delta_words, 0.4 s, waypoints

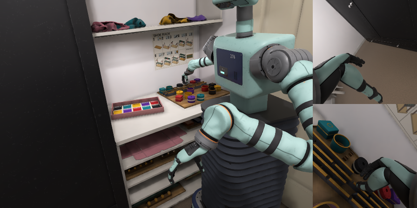R 208 521 1606, 0 100 0, -47 0 88, 15, tips 13 25 105, 18 53 105, 4 53 106. L 54 428 439, 0 100 0, 97 0 24, 81, tips 13 10 103, 18 -89 104, 3 -90 105. Base. Camera 590, -4 40 92, 100 9 0

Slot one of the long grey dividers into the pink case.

R right 2 down 36 near 3 tipaway 0t500500500i500500500m500499500 L right 0 B500500500
